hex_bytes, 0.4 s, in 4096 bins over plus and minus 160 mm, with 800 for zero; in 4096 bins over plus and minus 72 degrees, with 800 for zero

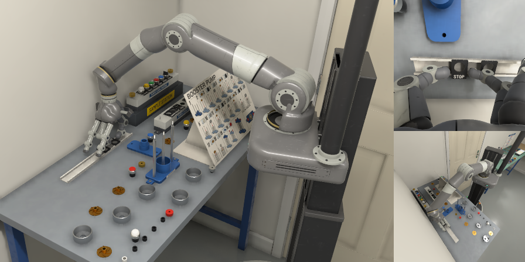R -273 1027 1550, 6 99 -9, -49 -5 -87, 35, tips 0 -31 158, 30 125 157, 0 28 160, -30 125 157. Base. Camera 1903, 3 53 85, 100 -6 0

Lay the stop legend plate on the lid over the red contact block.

800800800800800800DC680084B7FF800800800800781802800800800800800800
